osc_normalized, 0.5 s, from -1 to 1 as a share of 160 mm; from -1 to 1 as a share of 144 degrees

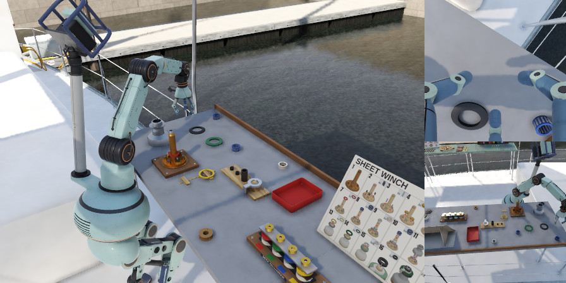R 536 127 71, 0 1 -100, 93 -38 0, 68, tips 0 -42 147, 37 21 147, -36 21 147. Base. Camera -856 -1236 941, 67 56 -49, 62 -78 -5

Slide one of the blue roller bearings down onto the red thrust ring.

[0.000, 0.000, 0.000, 0.000, 0.000, 0.000, 0.03, 0.000, 0.000, 0.000, 0.000, 0.000, 0.000, 0.000, 0.000, 0.000, 0.025, 0.036, 0.000]
